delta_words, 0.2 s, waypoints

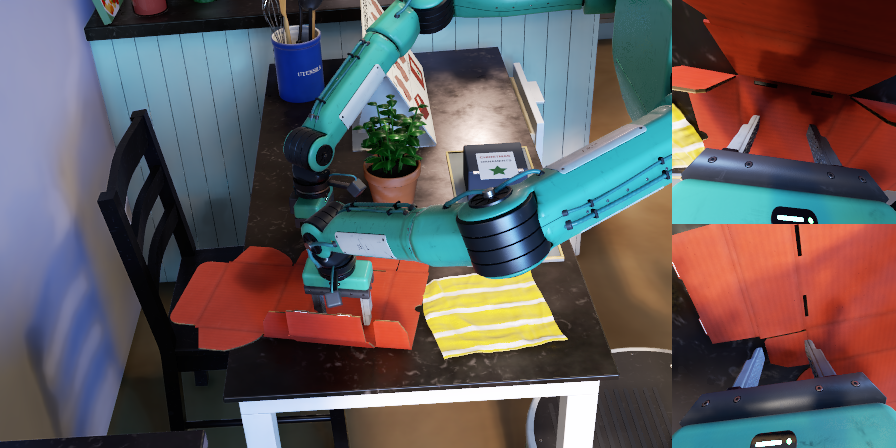R -115 1023 1444, -1 100 -6, -23 -6 -97, 60. L -67 1027 1238, 4 99 16, -98 0 22, 70. Base. Camera 1043, -4 56 83, 100 8 0

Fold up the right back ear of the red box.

R left 2 down 11 near 4 L down 15 tipaway 0 open 1
